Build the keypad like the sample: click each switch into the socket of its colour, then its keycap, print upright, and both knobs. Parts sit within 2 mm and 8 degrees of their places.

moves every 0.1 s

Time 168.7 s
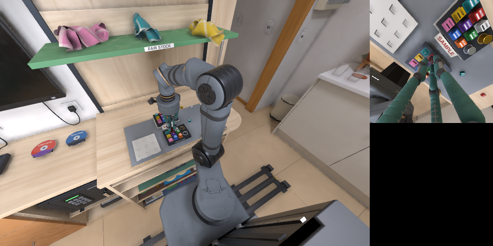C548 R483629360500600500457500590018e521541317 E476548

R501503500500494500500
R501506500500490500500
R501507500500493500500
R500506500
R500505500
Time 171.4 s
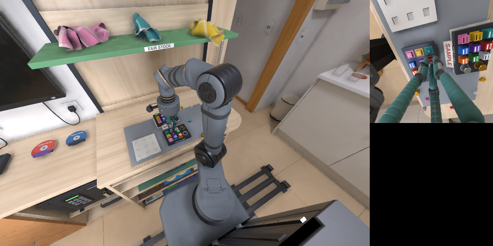C548 R484631360500600500417500556014e522541319 E476548

hold
hold
hold
R500501500500500500486
R500502500
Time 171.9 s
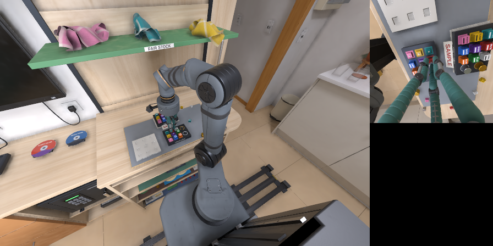C548 R484632360500600500417500556014e522541319 E476548

hold
hold
hold
hold
hold
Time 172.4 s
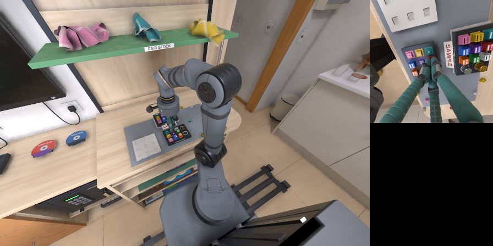C548 R484632360500600500417500556004e522541319 E476548

R499501500
R499502500
R500503500
R500504500
hold
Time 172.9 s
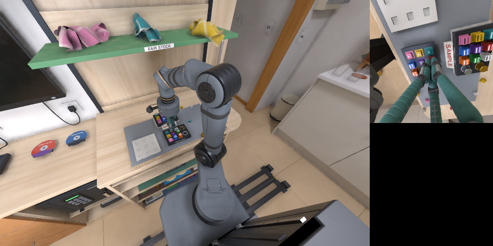C548 R483632360500600500417500556003e521541320 E476548

hold
R500503501
hold
hold
R499507501
R499511500
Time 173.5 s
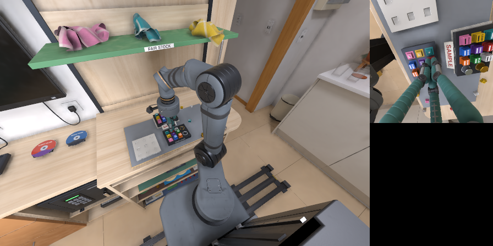C547 R483633360500600500417500556003e521542320 E476548

hold
hold
hold
R499505500
R499499500
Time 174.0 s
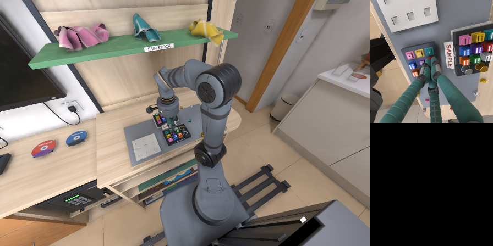C547 R483633360500600501417500556003e521541320 E476548

R499498500
hold
hold
R499498500500501501518
hold
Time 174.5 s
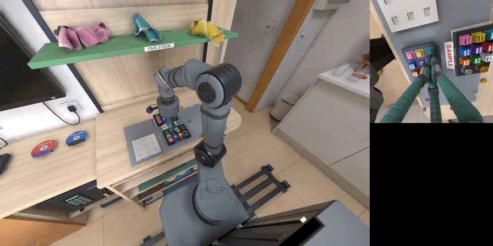C548 R483633360500600500417500556003e522541319 E476548

hold
hold
hold
hold
R501498500
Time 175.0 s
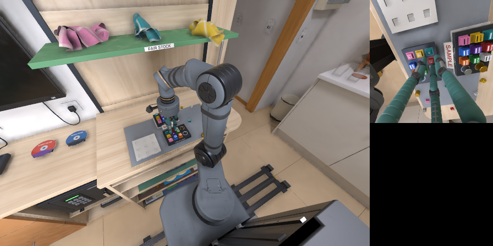C548 R483632360500600500417500556024e522541319 E476548

R501494500
R501491500
R500491500
R499493500
hold
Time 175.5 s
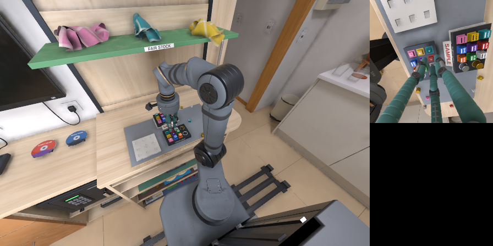C548 R483628360499600500417499556024e522541318 E476548

hold
hold
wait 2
R507499502500495500507
R517498504500489500500
R531498506500480500500e521500498
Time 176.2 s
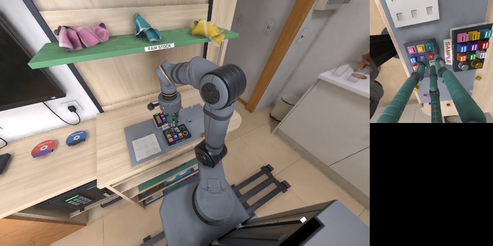C548 R487628361500600500413500549028e525541318 E476548

R543499508500472500500e528500497
R552500510500467500500
R554501511500465500500
R554503511500464499500
R554504511500464499500
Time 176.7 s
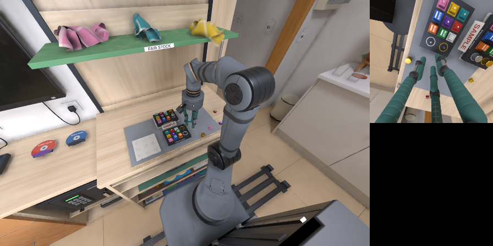C548 R514628366499600500400499491031e540541315 E476548

R551504511500466499500
R546504510501469499500
R537505508501474499500
R529506506500480499500
R518506504500487499500
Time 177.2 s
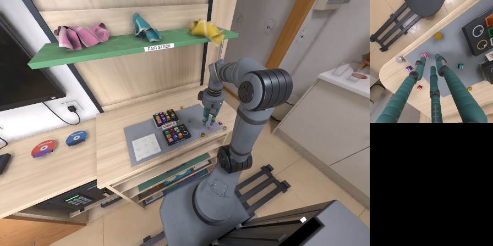C548 R536631370500600500419499442031e548542315 E476548

R510505502500492499500
hold
R501501500
hold
hold
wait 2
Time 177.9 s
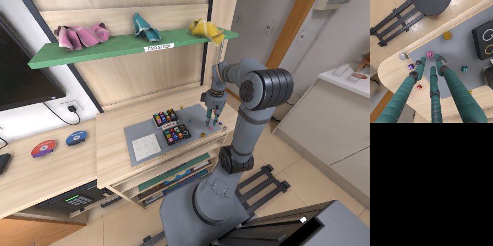C548 R539632371500600500423500436031e549542316 E476548

hold
R501507495
R503513490500501500500
R503513491
R501509496
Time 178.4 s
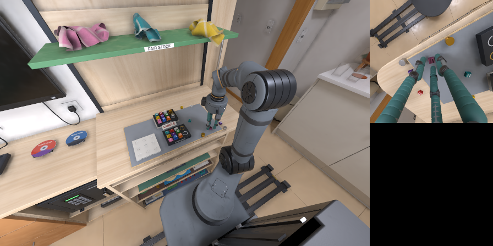C548 R540636368500600500422500437031e549542314 E476548

R500506499
R500505500
hold
hold
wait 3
R500500500500500500483
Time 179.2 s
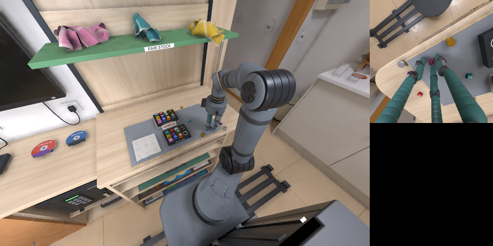C548 R540638367500600500422500437031e549542315 E476548

hold
hold
hold
hold
hold
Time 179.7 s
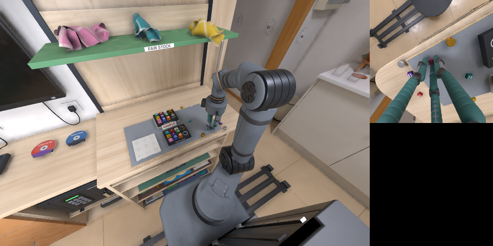C548 R540638367500600500422500437020e549542315 E476548

R500501500500500500493
R500501500500500500504
R500497500
R500491500
R494485497500497500500
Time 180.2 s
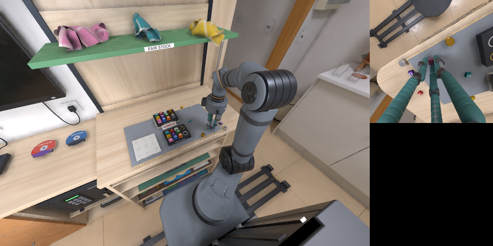C548 R540636367500600500423500437020e550542314 E476548

R484481493500490500500
R470481488500478500500
R457484483500465500500
R450489480500455500500
R448493478499450500500
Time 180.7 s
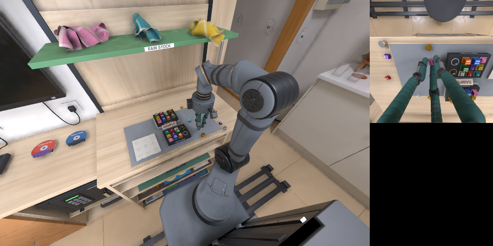C548 R522628360501600501463501407020e547541309 E476548

R448495478499448501500
R448497478499448501500
R450499479499450501500
R453500481499454500500
R460501483499460500500
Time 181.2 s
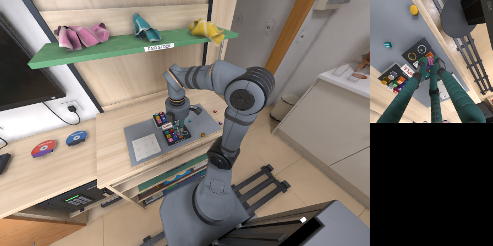C548 R493626348501600500560499420020e539541313 E476548

R468503486500468501500
R477504490500477501500
R486504494500485501500
R493503498499492501500
hold
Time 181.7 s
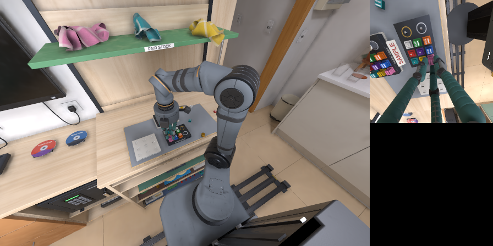C548 R484628345500600500583500444020e532541315 E476548

R500500500
hold
hold
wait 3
R501502501500498500500
R501503501500496500500
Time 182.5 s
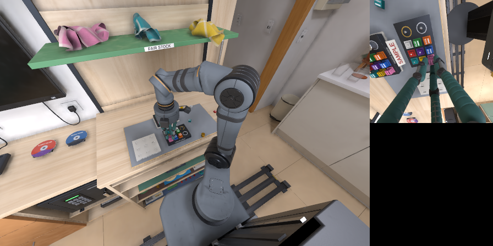C548 R484628345500600500583500445020e532541316 E476548

R500504500
R500505500
R500506500
R500506500
hold
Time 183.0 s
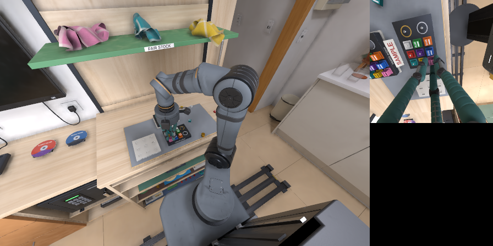C548 R484631345500600500585500447020e532541316 E476548

R500501500
hold
hold
R500501500500500500510
R500501500500500500504
hold
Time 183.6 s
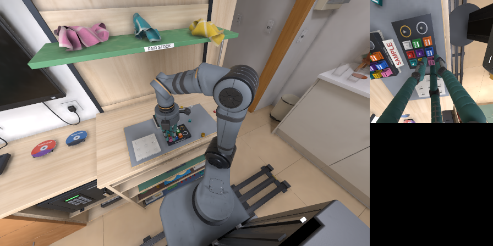C548 R484631345500600500585500447026e532541316 E476548

hold
R500497500
R500493500
R499492500
R498495500
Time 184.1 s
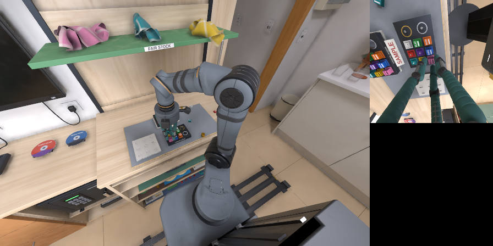C548 R484629345500600500585500447024e532541316 E476548

hold
hold
hold
R500500500500500500485
hold
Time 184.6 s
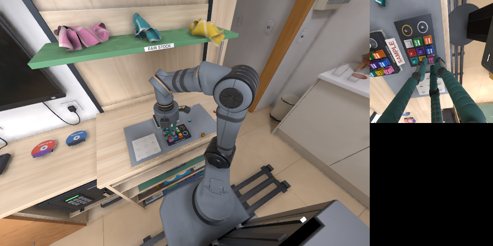C548 R483628345500600500585500447020e532541316 E476548

hold
hold
hold
hold
R500502500
R500506500
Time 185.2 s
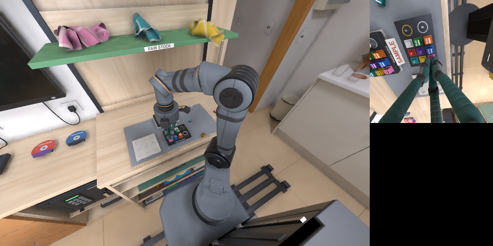C548 R483629345500600500585500447008e532541316 E476548

R500510499
R500511500
R500511500
hold
R500511500
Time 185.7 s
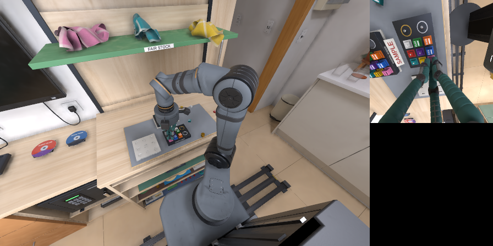C547 R483630345499600501585501447008e531541316 E476548

hold
hold
R500500500499500499504
R503490501
R517487509500503500500
R533491519501507501500
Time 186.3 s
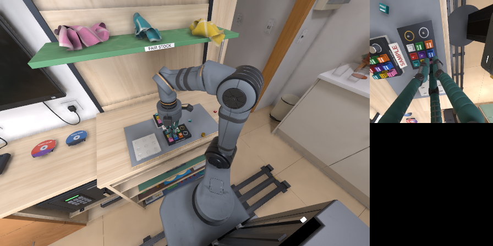C548 R488627347500600500583500444012e534541315 E476548

R546497531500513500500
R550500540500519500500
R548502548500522500500
R543503554500524499500
R533504560500524499500e497508537
